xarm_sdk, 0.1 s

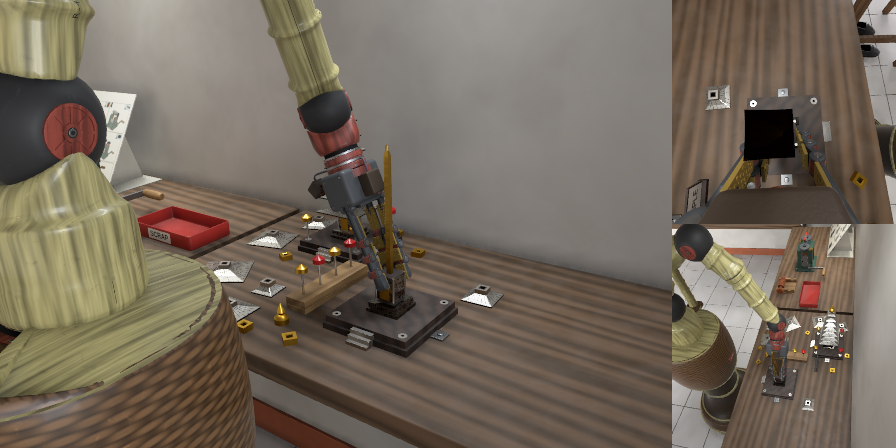R 494 -97 86, 0 -40 -92, -100 1 0, 33. Base. Camera -257 -604 514, 73 59 -35, 61 -79 -5
arm.set_servo_cartesian([494.1, -96.8, 86.0, -180.0, -23.6, -90.7])
arm.set_gripper_position(213)
base.move(0.0, 0.0, 0.0)

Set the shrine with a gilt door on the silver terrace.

arm.set_servo_cartesian([494.9, -96.5, 80.8, -179.5, -23.4, -90.8])
arm.set_gripper_position(298)
base.move(0.3, 0.1, 0.0)
